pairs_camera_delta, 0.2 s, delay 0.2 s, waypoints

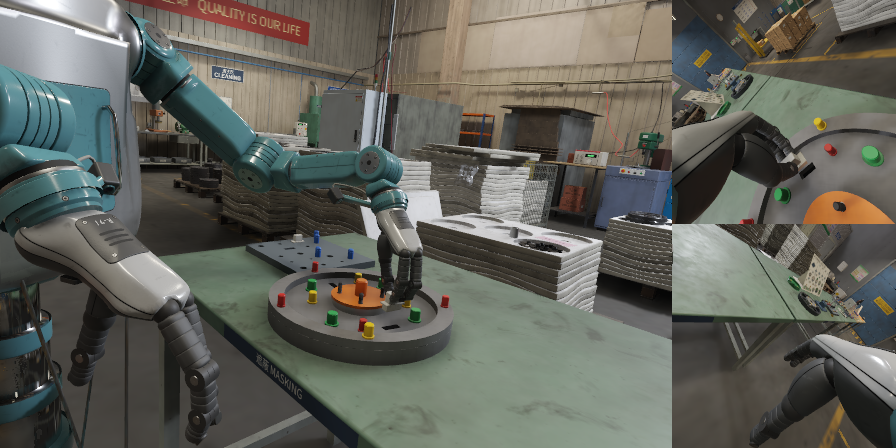R -148 126 323, -9 97 21, 94 15 -31, 96, tips 15 -12 123, 21 106 124, 4 106 125. L 96 114 712, -9 97 22, -48 -23 85, 7, tips 15 -37 124, 23 -59 125, 6 -58 125. Base. Camera 342, 9 -97 -21

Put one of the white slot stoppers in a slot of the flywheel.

R: position x=+0 y=+0 z=+0 | L: position x=-1 y=+3 z=+2 rotation rx=-0.1 ry=-0.1 rz=-0.1 grip=-7 thumb thumb_x=+0 thumb_y=-15 thumb_z=-6 index index_x=-1 index_y=+7 index_z=-3 middle middle_x=-1 middle_y=+8 middle_z=-4 | base forward=+0 left=+0 turn_left=+0.0
